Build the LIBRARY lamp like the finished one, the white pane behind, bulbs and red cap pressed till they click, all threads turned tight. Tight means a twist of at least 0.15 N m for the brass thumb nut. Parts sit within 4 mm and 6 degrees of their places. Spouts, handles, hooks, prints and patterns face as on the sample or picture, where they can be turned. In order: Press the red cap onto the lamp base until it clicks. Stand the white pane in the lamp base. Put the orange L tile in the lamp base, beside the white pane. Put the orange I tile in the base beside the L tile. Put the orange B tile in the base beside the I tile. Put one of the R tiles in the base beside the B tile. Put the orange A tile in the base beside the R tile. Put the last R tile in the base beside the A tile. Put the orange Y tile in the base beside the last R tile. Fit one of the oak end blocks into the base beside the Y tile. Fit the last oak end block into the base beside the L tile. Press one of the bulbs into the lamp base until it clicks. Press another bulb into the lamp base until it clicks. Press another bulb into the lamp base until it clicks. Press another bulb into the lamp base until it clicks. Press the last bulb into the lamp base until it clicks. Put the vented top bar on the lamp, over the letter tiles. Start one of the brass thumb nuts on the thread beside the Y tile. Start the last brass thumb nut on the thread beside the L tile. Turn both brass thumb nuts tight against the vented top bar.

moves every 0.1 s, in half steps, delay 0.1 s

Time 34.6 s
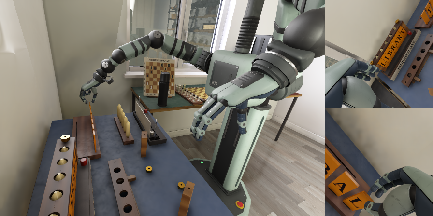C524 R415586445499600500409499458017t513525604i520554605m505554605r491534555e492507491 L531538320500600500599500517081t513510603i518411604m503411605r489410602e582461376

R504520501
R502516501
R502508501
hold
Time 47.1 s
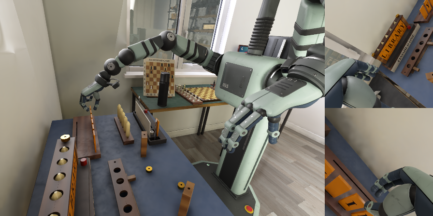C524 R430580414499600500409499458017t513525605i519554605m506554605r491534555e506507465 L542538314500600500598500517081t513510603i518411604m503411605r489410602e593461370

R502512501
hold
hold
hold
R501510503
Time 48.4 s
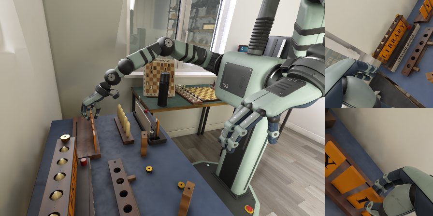C524 R430590414499600500409499458017t513525605i519554605m506554605r491534555e505513463 L542538314500600500598500517081t513510603i518411604m503411605r489410602e593461370

hold
Rt500502500m500498500
Rt500505500i501496500m500495500
Rt500505500
Rt500505500i500496500m500495500
Rt500505500i500496500m500495500
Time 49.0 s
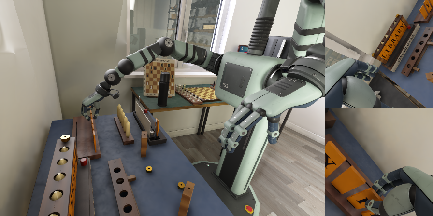C524 R430590414499600500409499458010t513528605i520551605m506550605r491534555e505513463 L542538314500600500598500517081t513510603i518411604m503411605r489410602e593461370

Rt500505500i500496500m500495500
Rt500505500i500496500m500494500
Rt500500499i500495500m500500499
Rt500505498i499499499m499497498
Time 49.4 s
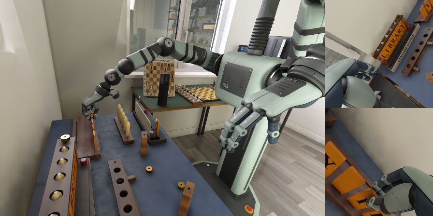C524 R430590413499600500409499458002t513531605i520547605m506546606r491534555e505513463 L542538314500600500598500517081t513510603i518411604m503411605r489410602e593461370

Rt501512496i499497498m499495497r500500498
Rt501518494i498496498m499492497
Rt502518493i498494497m499492496r500500497
R501496503i498493497m499491495
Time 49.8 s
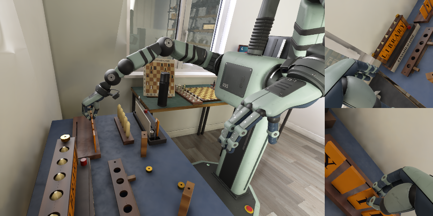C524 R430590414499600500409499458001t513533605i520547605m505546606r491534554e505513463 L542538314500600500598500517081t513510603i518411604m503411605r489410602e593461370

R501488503t501516494r500500498
R501476503r500500498
R504472501
R504474501m500491496r500500498
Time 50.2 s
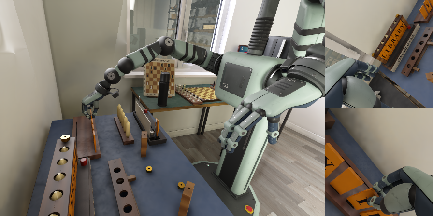C524 R429588414499600500409499458000t512533605i519547605m504546605r491534551e505512464 L542538314500600500598500517081t513510603i518411604m503411605r489410602e593461370

R502482501
Rr500501498
hold
hold
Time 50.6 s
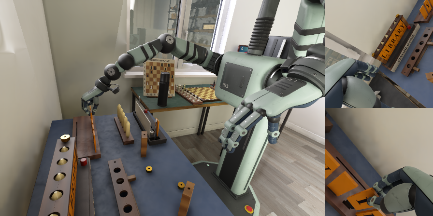C524 R430584414499600500409499458000t512533605i519547605m504545606r491534549e506509464 L542538314500600500598500517081t513510603i518411604m503411605r489410602e593461370

R501480503r500501498
R503458503
R506432502
R512414502
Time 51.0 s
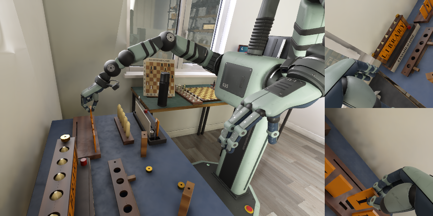C524 R430579414499600500409499458000t512533605i519547605m504545606r491536547e506507464 L542538314500600500598500517081t513510603i518411604m503411605r489410602e593461370

R535414508
R565428514
R588454519500498500500
R602480522e527442558
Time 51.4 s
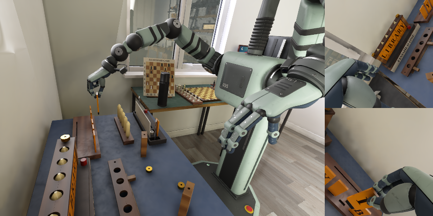C524 R439562415499600500409499458000t512533605i519547605m504545606r491536547e511492470 L542538314500600500598500517081t513510603i518411604m503411605r489410602e593461370

R608494524500498500500
R609496522
R607496521500498500500
R607494521
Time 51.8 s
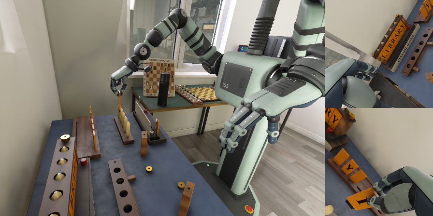C524 R459561420498600500410498457000t512533605i519547605m504545606r491536547e518480482 L542538314500600500598500517081t513510603i518411604m503411605r489410602e593461370

R609494522503498499500
R609498522503496499500
R605506521
R599520519500498500500
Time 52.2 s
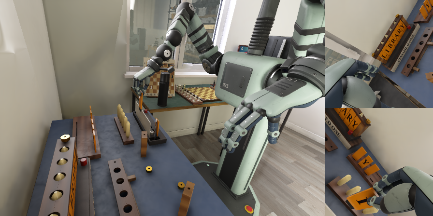C524 R482560424497600501411498455000t512533605i519547605m504545606r491536547e526472488 L542538314500600500598500517081t513510603i518411604m503411605r489410602e593461369

R576552513t500516494r500501500
R549580506e468526451
R523588499e453542444
R510580497e457546447
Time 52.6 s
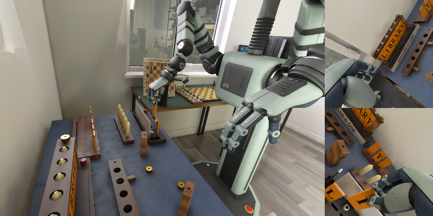C524 R499573427497600501411497454000t512533605i519547605m504545606r491536547e526472483 L542538314500600500598500517081t513510603i518411604m503411605r489410602e593461369

R505560497e469538462
R503538499
R502516501
R501504503
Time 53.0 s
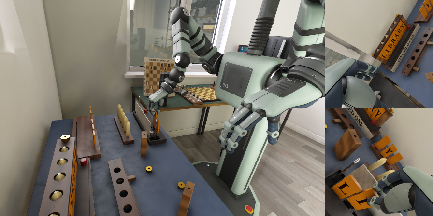C524 R499585426497600501411498454000t512533605i519547605m504545606r491537547e519480474 L542538314500600500598500517081t513510603i518411604m503411605r489410602e593462370

hold
hold
R501502498
R501506496
R503512499
